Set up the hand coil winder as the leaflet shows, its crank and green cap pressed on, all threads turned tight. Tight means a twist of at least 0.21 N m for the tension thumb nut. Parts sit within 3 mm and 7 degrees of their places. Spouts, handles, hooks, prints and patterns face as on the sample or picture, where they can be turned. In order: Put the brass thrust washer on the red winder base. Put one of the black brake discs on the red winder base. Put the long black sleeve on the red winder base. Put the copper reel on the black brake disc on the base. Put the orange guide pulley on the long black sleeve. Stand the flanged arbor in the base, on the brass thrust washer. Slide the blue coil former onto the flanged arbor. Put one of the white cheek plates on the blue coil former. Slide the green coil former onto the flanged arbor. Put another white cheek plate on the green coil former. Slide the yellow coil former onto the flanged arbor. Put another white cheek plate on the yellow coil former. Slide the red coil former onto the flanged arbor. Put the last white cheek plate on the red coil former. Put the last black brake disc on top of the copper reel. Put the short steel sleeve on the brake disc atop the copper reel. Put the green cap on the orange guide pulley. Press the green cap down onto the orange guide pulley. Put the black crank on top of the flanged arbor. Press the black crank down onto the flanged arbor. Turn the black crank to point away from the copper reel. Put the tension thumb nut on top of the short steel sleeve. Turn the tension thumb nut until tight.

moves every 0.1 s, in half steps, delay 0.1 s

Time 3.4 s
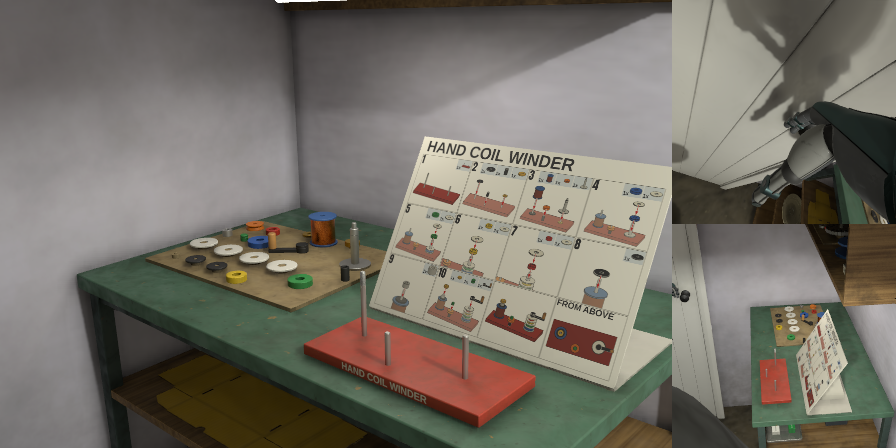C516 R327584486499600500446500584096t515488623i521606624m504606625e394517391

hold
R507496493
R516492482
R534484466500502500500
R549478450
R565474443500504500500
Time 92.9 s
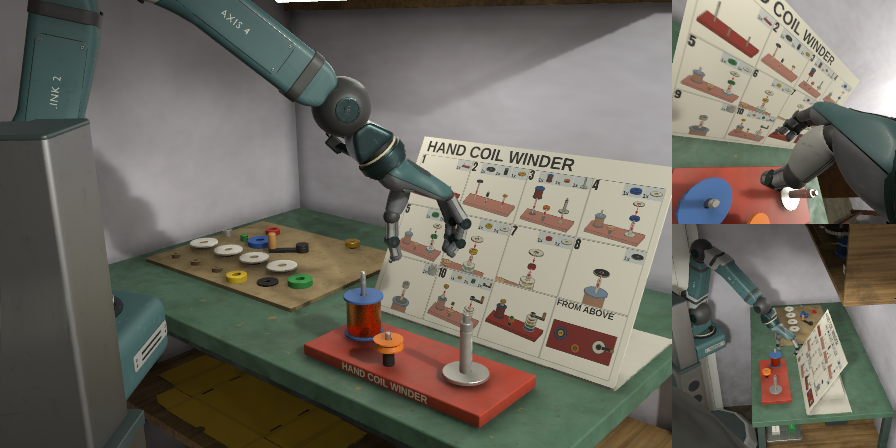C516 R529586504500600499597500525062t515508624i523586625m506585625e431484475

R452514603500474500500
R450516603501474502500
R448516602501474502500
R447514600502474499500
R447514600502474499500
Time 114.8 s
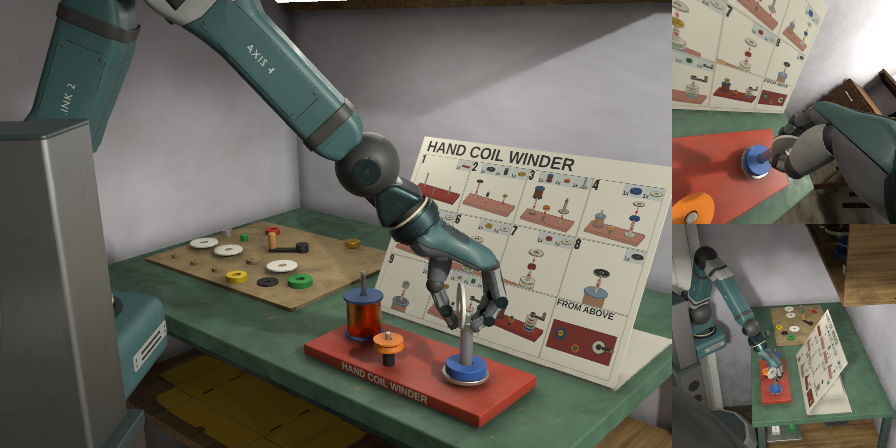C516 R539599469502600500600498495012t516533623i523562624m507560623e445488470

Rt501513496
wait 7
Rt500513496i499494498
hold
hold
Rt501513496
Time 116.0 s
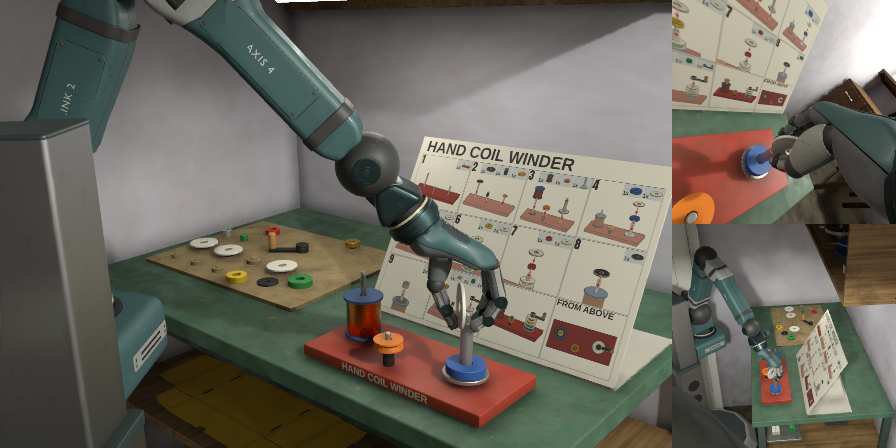C516 R539599469502600500600498495011t516534623i523561624m506559623e444488470

hold
hold
hold
Rm501498500
hold
hold
Rm500498499
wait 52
Rt502513496
hold
hold
Rt501513496
hold
hold
hold
hold
hold
hold
hold
hold
hold
hold
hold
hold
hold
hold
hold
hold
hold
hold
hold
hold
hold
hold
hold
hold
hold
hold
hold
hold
Rt500513496
hold
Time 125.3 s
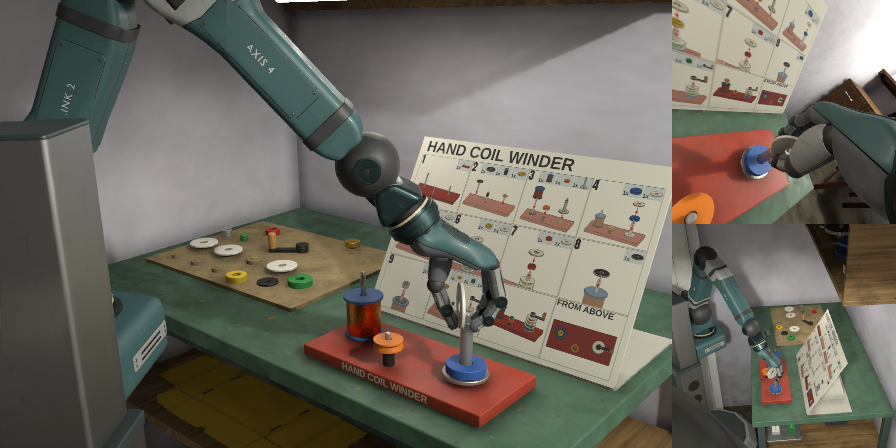C516 R539599469502600500600498495012t516533623i523561624m506559623e444488470

hold
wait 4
R503504501
hold
R502504499
Rt501513496
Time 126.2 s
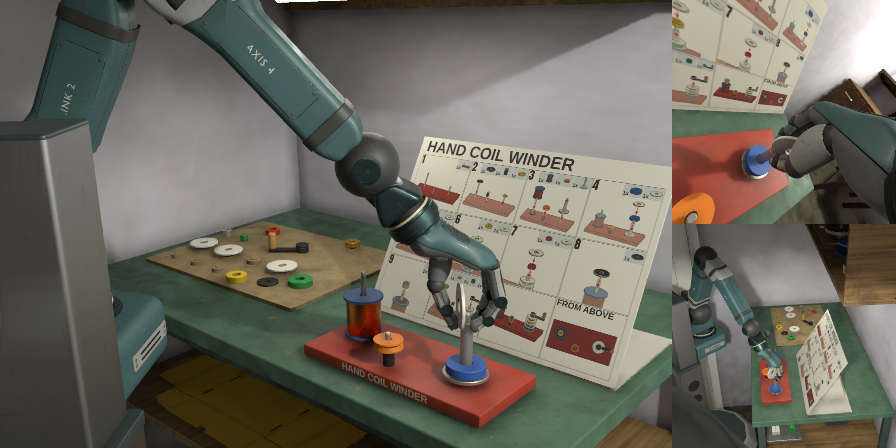C516 R539599469502600500600498495012t516533623i523561624m506559623e445488470

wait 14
R502498499
R502490499
R503480501
R503470501500500500500t502514496i499492498m500497499
R502466499m500496499
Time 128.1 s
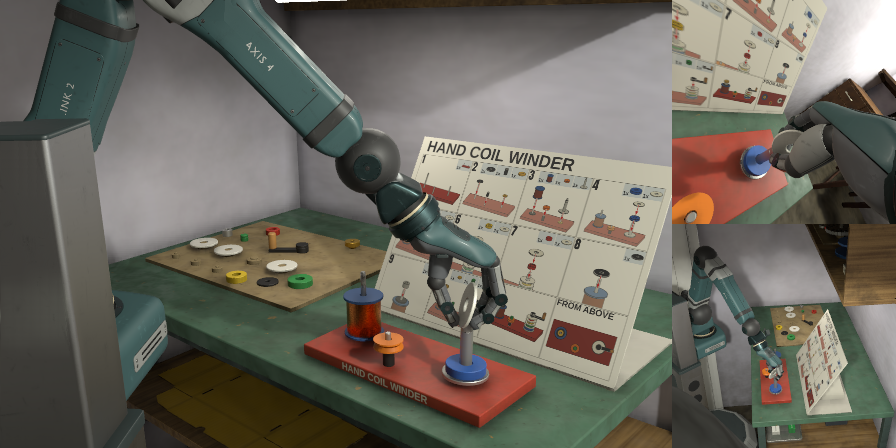C516 R539597469502600500600498495007t516536623i523559624m506559623e443487470

R504460499
R500460500i499495499m499495499
R498460501t500507498
R500460500
R501460502t500509497i500494498m500496498
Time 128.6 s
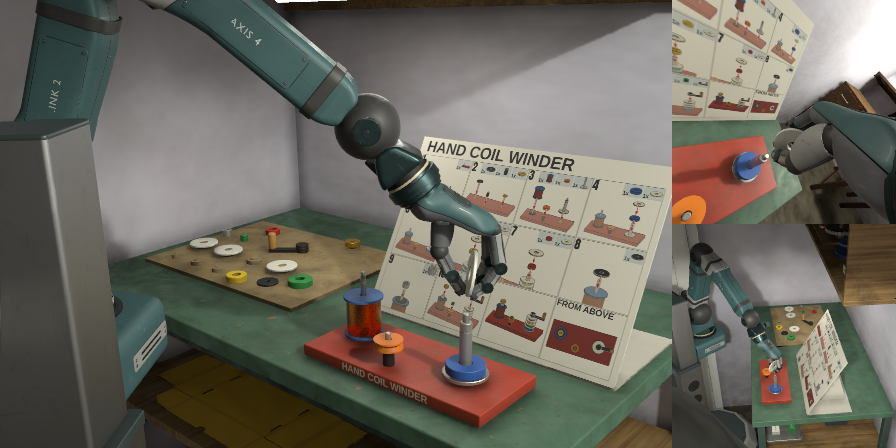C516 R540587469502600500600498495000t517541622i522556624m506556623e437485470

R497462510500498500500m500495498
R493468522500494500500
R487478542500490500500
R481488563500486500500t501510496i499494498
R478496577500482500500
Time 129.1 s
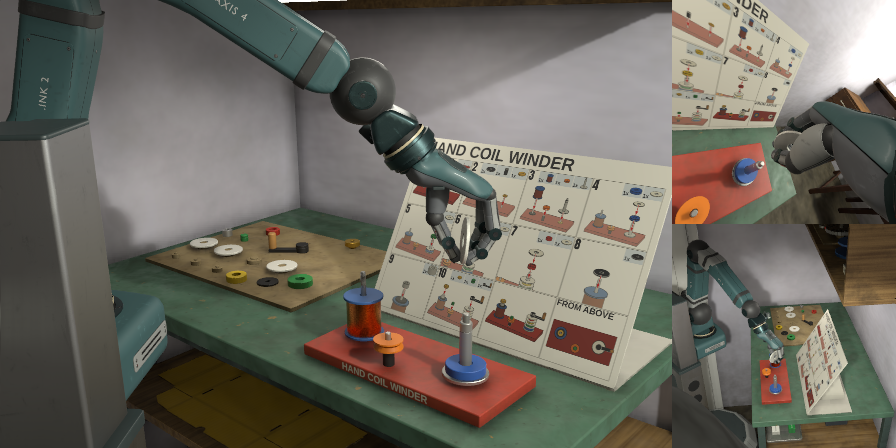C516 R538578474502600500600498499000t516541622i523556624m506555623e431484471

R474504585501480502500
R474510587501480502500
R474510587502480499500
R473510589502480499500
R471512590500478500500
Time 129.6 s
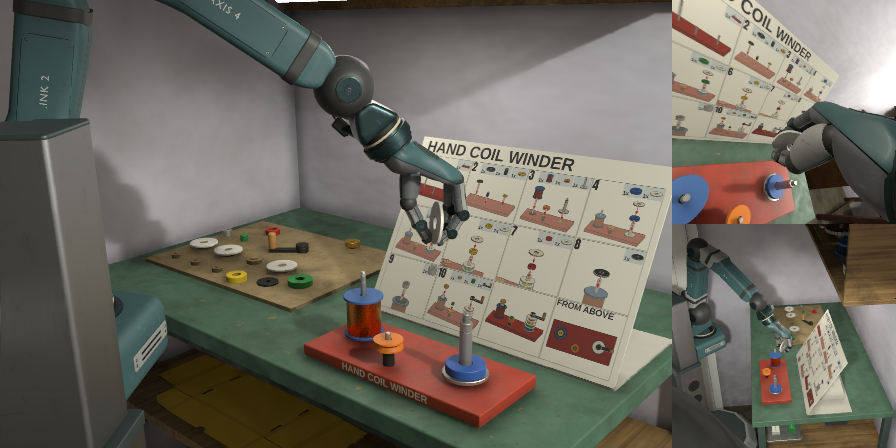C516 R531579495502600500598498517000t516541622i523556624m506555623e427483474

R471512590501478502500
R471510590503480501500
R473510589502480499500
R473510589500478500500
R471510590500478500500
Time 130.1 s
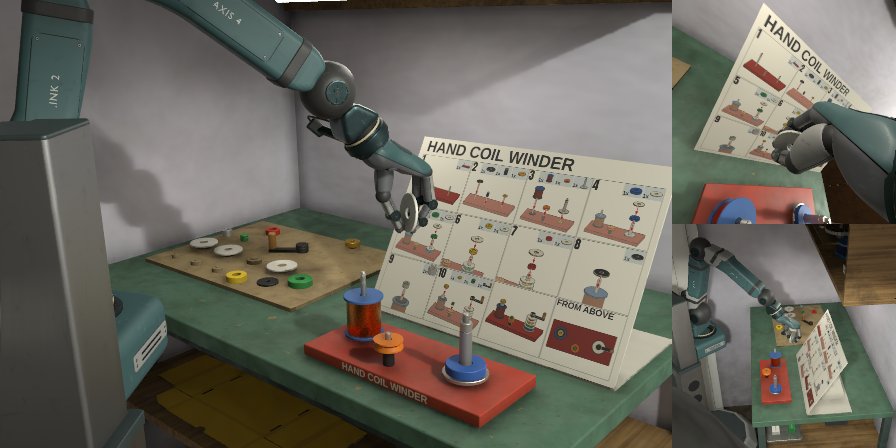C516 R524582519502600500593498537000t516541622i523556624m506555623e428483477

R471512590502480499500
R471510590503480501500
R471510588501480502500
R471510588502480499500
R471512588502482499500
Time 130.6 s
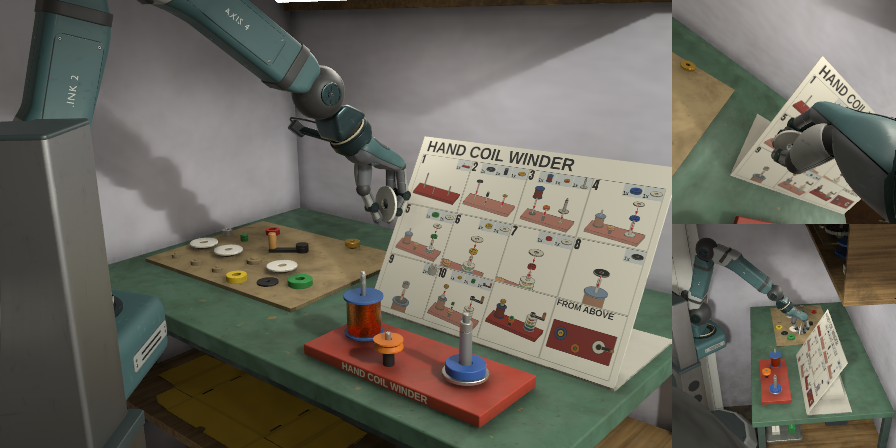C516 R517585542501600500584499554000t516541622i523556624m506555623e432485483

R471510588502482499500
R471510588500482500500t500509497i499493498m500494498
R471510588500482500500
R471510588502484499500
R470510586502484499500t500512496
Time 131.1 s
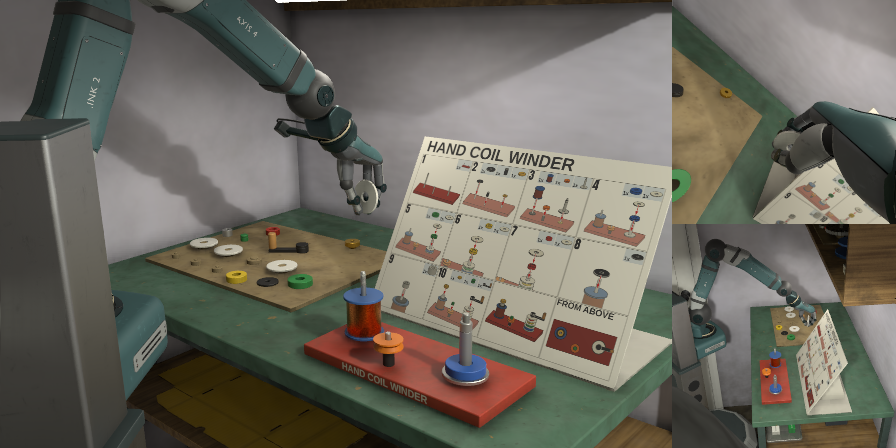C516 R510588565501600500573499568000t516540623i523555624m506554624e436487492

R470512586500484500500
R470514586501486502500
R471518584503486501500t501512496i498493498m499494497
R476524572502488499500
R481528555502490499500
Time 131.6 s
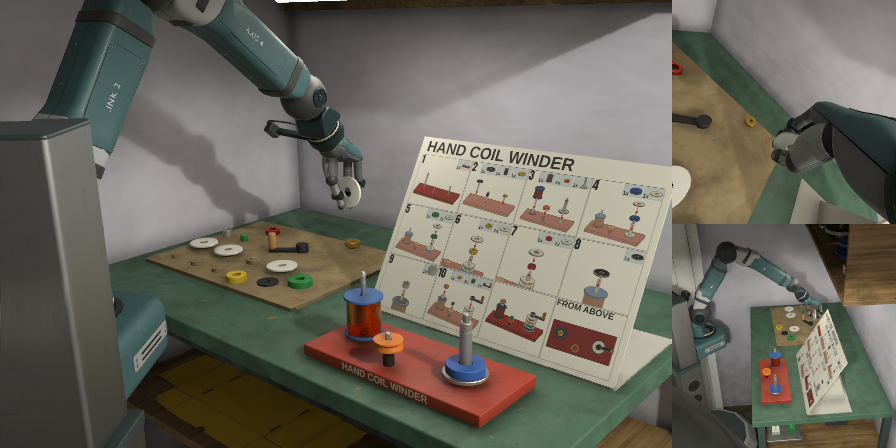C516 R502591589501600501562499578000t516540623i523555625m506554624e440493504

R487528536m500493497
R493524517
R496514506
hold
hold
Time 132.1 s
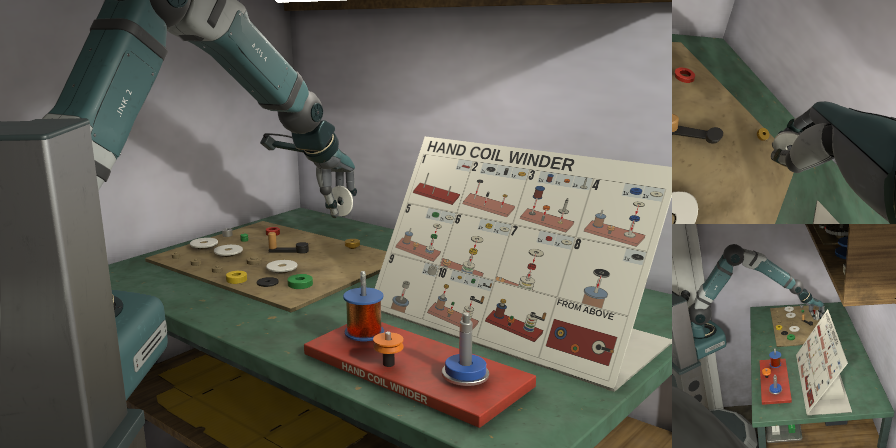C516 R500598597501600502559498581000t516540623i523554625m506554624e442497511

hold
R496506493496498501500
R491516486495498504500
R483530476494500506500
R478540467490500508500
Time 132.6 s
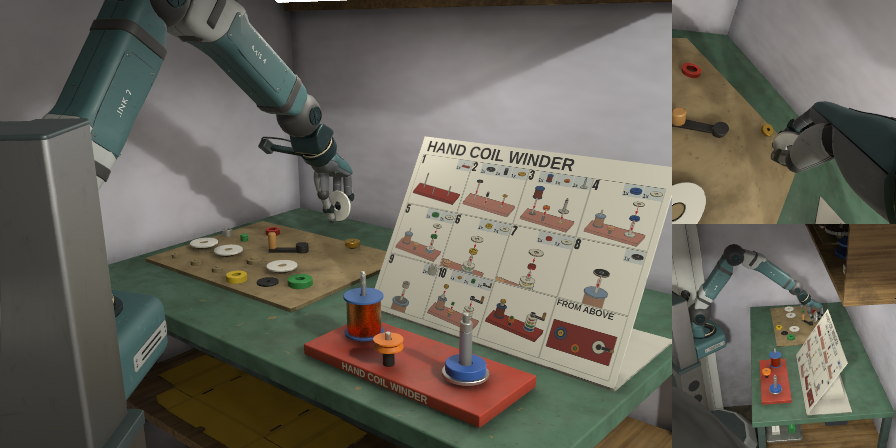C516 R498600595499600499558501581000t516540623i523554625m506554624e442497511

R475546462486500509500
R475550462486500509500
R480550471490500508500
R487548481493500504500
R495538491
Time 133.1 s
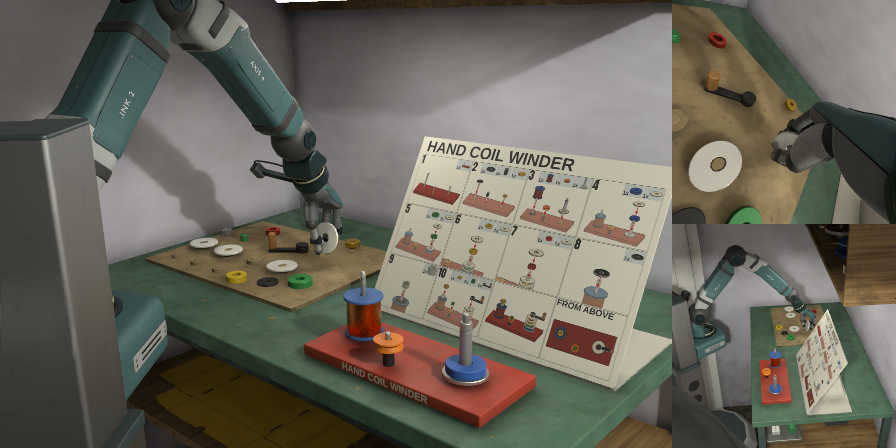C516 R491614585492599488558514580000t516540623i523554625m506554624e443498512

R499526496
R499514498
Rt500510497i499494498m500495498
Rt500503499i500498499m500498499
Rt500499500i500501500m500501500
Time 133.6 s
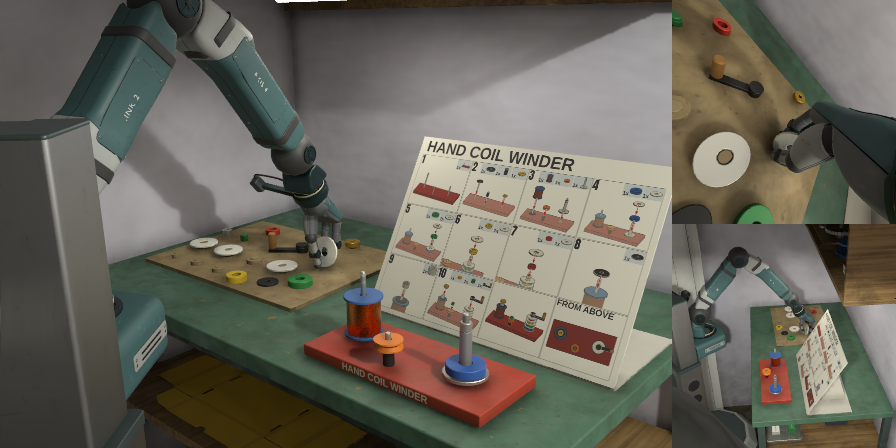C516 R491619585492599488558515580000t516540624i523554625m507554624e445500515

Rt500497500i500503500m500503500
Rt500495500i500505500m500505500
Rt500482500i500518500m500518500
Rt500480501i501520501m500520501
Ri501517500
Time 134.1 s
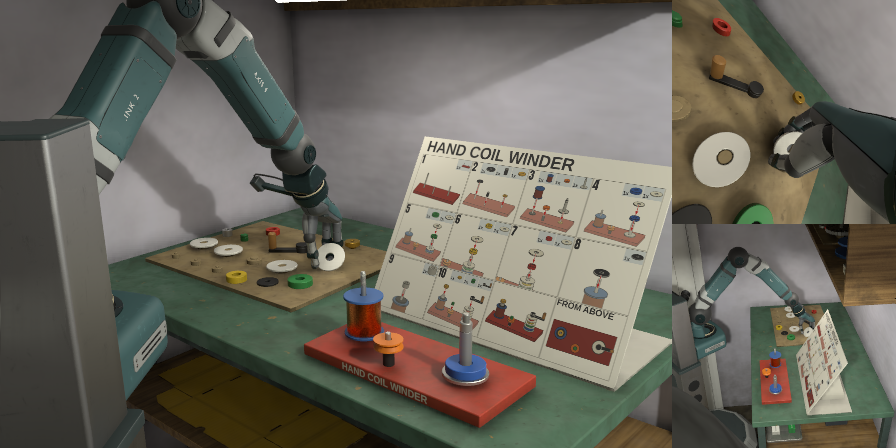C516 R491618585492599488558515580022t516528624i523565625m507566624e445500515

Rt499492500i501513500
Ri501510500m500503500
Ri501508500m500503500
hold
hold
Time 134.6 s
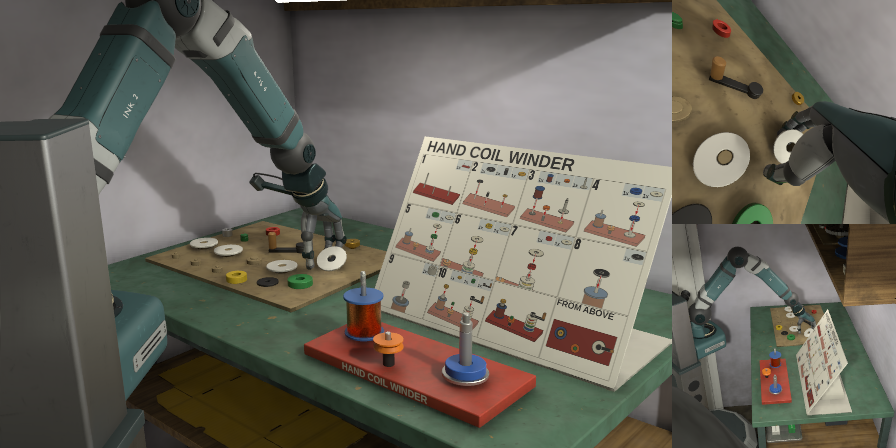C516 R491618585492599488558514580046t515517624i524578625m507577625e445500514

Ri500504501
R501504502
R503502503
R504498505500500500500i500503501m500499500
R506496506502500499500
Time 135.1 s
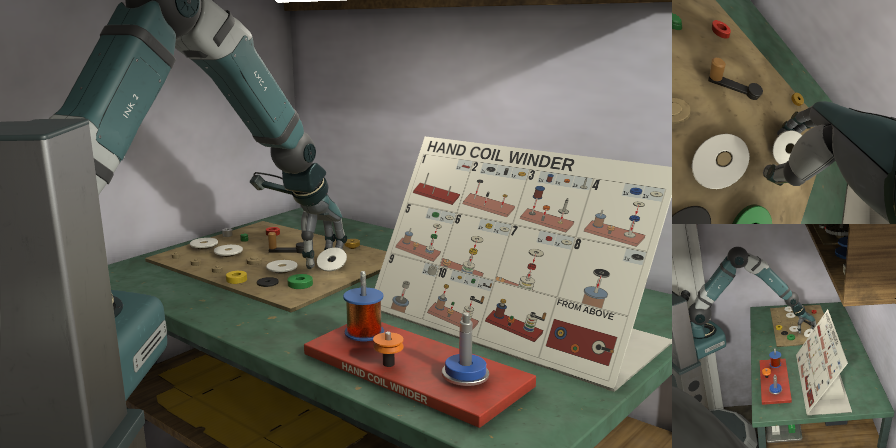C516 R491618585492599488558514580048t515516624i524580625m507578625e445500515

R507492508505500496500
R507492508505500496500i500497499
R508492510505500496500i500496499
R511494513507500496500
R511496513507500496500i500498500
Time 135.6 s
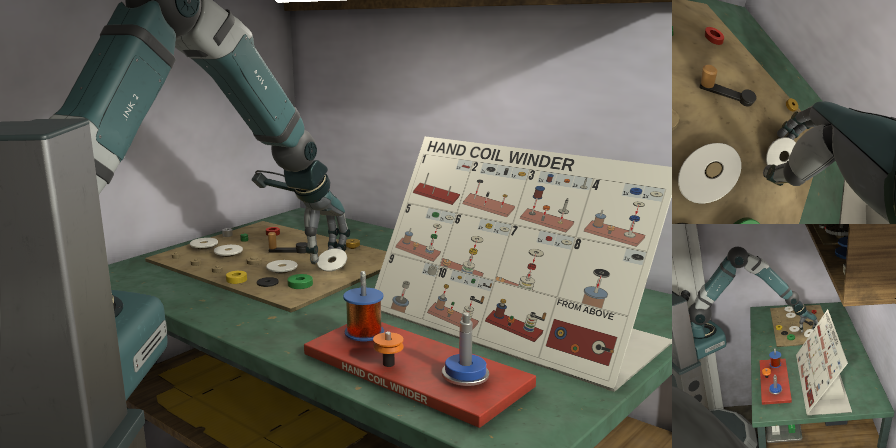C516 R493616588495600493558509581047t515516624i524579625m507577625e445500514

R509496514507500496500
R510496516507500496500
R512498517507500496500
R512500517507500496500
R511500515
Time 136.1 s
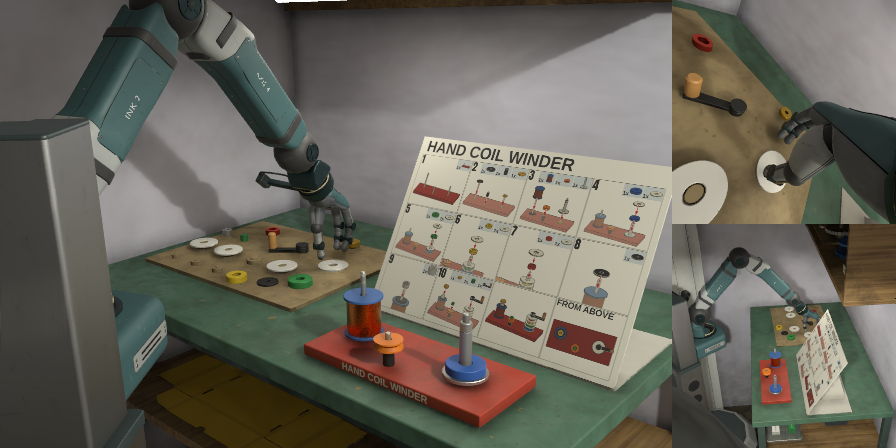C516 R496615593499600499558501581046t515516624i524577625m507577625e445501515

R511498513
R508490510
R503480503
R496466495
R492460488
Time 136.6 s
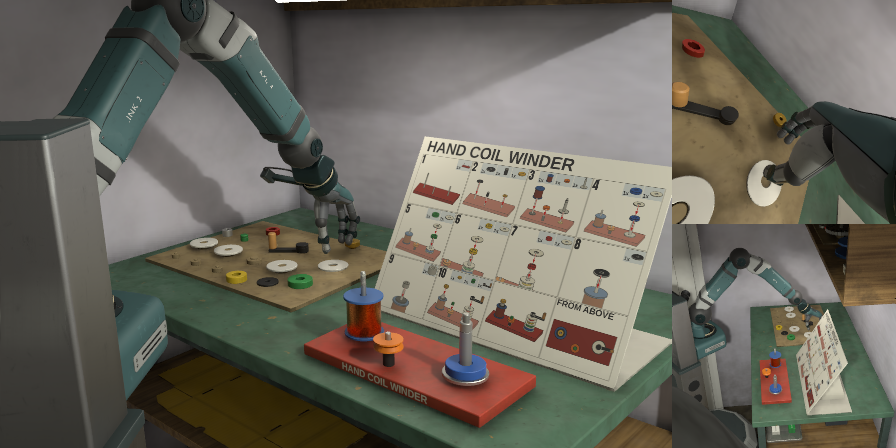C516 R498612595500600500558500581046t515516624i524577625m507577625e446502516

R489468485
R488478483
R492488490
hold
hold
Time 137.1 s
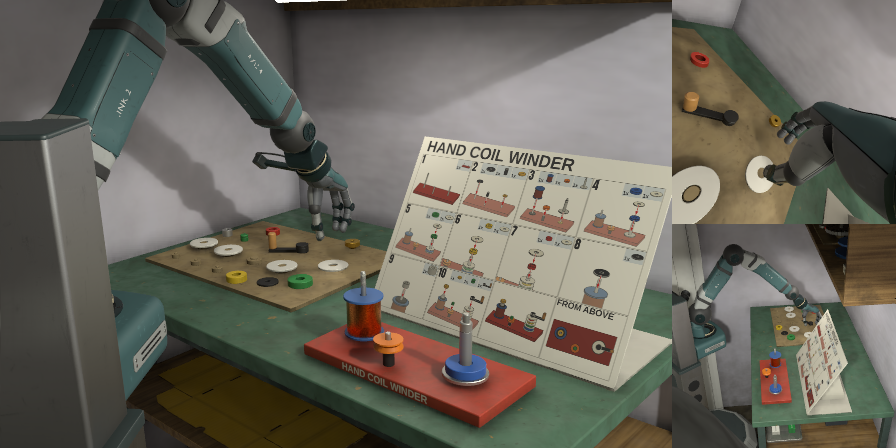C516 R496605592500600500558500581046t515516624i524577625m507577625e442497511

R490504491t500504500i500496500m500496500
R478506480
R465508472500498500500t500504500i500496500m500496500
R457510466500496500500t500504500i500496500m500496500
R454512463i500496500m500496500
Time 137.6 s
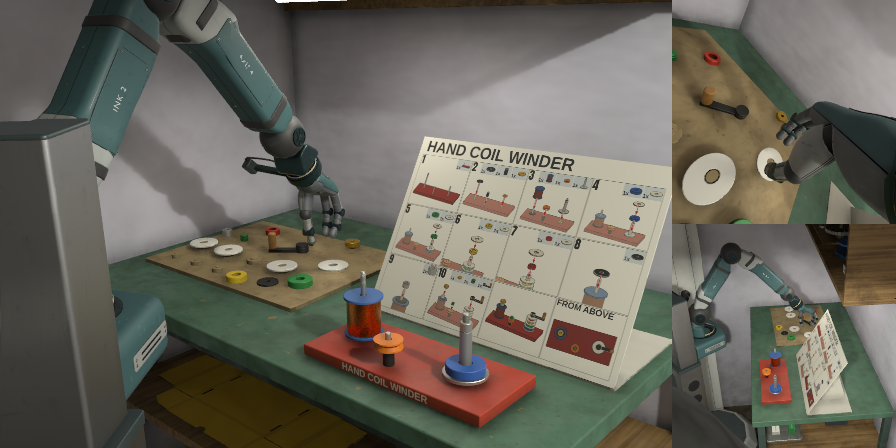C516 R490607587500600500558500582038t515520624i524573625m507573625e440495509

R453510461500496500500t500504500i500496500m500496500
R453512461498496501500t500504500i500496500m500496500
R454512463498496501500t500504500i500496500m500496500
R454512463500496500500t500504500i500496500m500496500
R454512463500496500500t500504500i500496500m500496500
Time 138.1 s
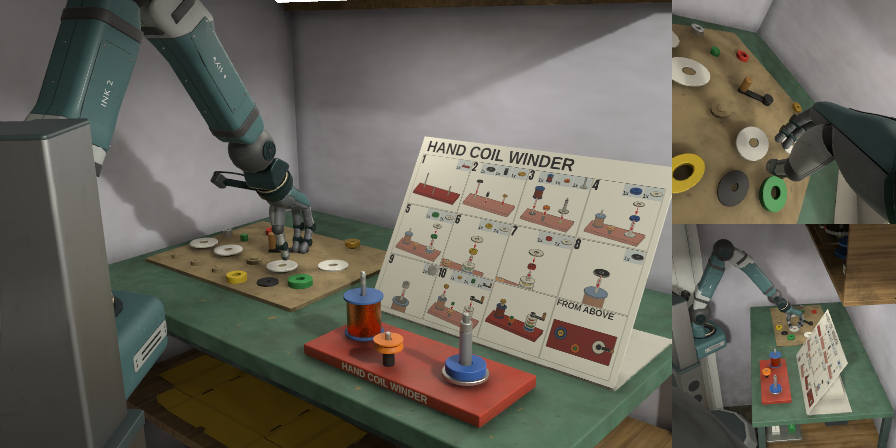C516 R478610576500600500554500584026t515526624i524567625m507567625e434491503

R457514466498496501500t500504500i500496500m500496500
R463518470498496501500t500504500i500496500m500496500
R474524479t500504500i500496500m500496500
R484526489t500504500i500496500m500496500
R492526496t500504500i500496500m500496500
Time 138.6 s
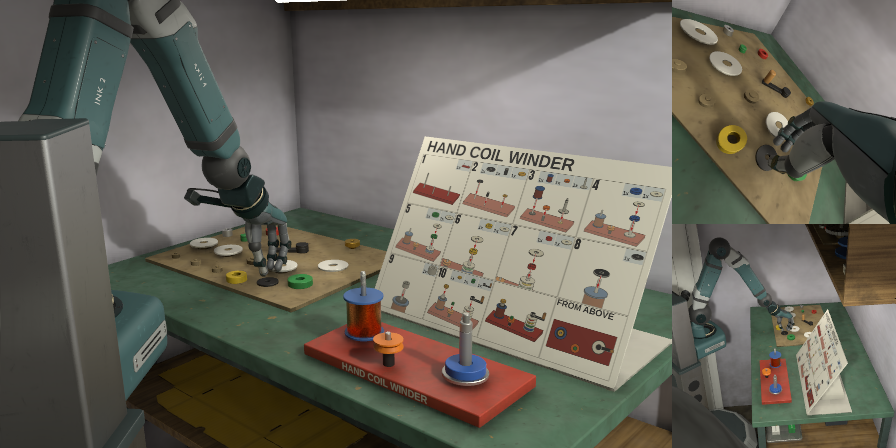C516 R468615568500600500552500586014t515531624i524561625m507561625e431489500

R497522499500500500500t500504500i500495500m500496500
R500514494t500504500i500495500m500495500
R501508485500502500500t499504500i500495500m500495500
R504510482t499504500i500495500m500495500
R506508481498504501500t499503500i500496500m500496500
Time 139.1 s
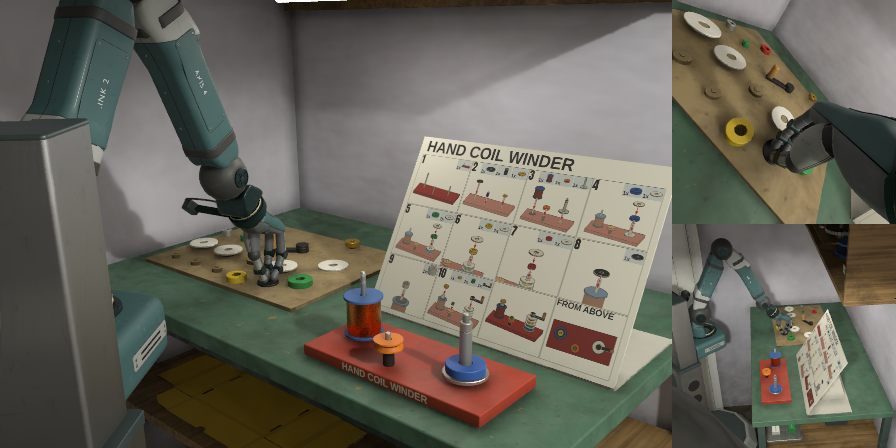C516 R468618566500600501553499585000t516538624i524553625m507554625e432490502

R506508481t499503500
R504508482498502501500
Ri500498500m500499500
R502506493t500504499i499496499m499497499
R503488497t500505498
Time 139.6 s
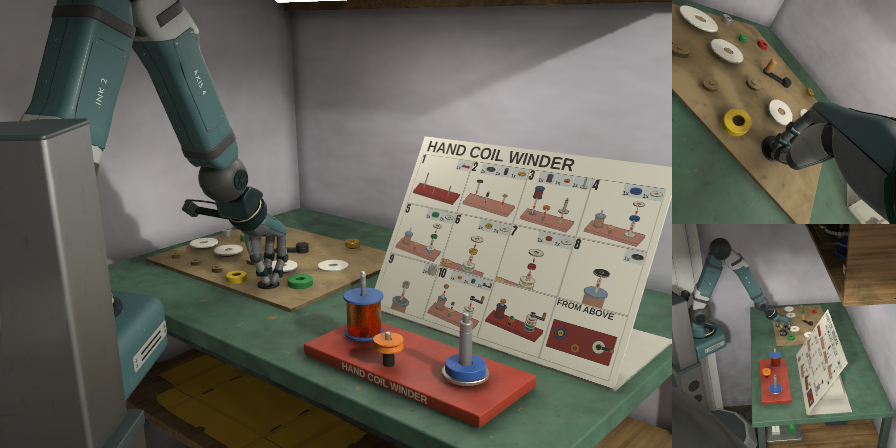C516 R469618563500600500554500584000t516542624i524551626m507551625e432489500

R501468497500500500500
R501458497
R501462497
R503478501
R501492502
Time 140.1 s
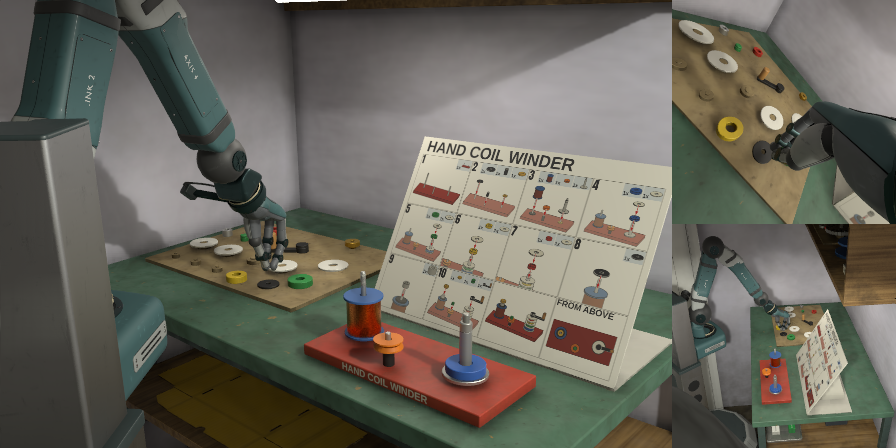C516 R469610563500600500554500584000t515542624i524550626m506550625e428486494

hold
hold
R501500502t500502499i499499499m500499499
R501500504t500493501i501508501m501509501
R503502508t500476502i503524502m501520502
R501502510t500466501i503535501m501536501
